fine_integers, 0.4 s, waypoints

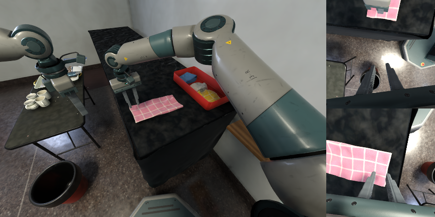R 615 107 77, 3 -8 -100, -37 92 -8, 33. L 510 299 162, 0 0 -100, -79 -61 0, 33. Base. Head -6 46. Camera 136 -5 522, 69 -7 -72, -10 -100 0
61496,10696,7670,-5954,30667,-1248,3275,51000,29928,16174,-28186,13853,-57,3301,0,0,0,-992,7987

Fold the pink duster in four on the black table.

60817,11866,1171,-5753,30719,-1277,3275,51003,29897,16179,-28186,13855,-59,3301,15,4,0,-998,7986
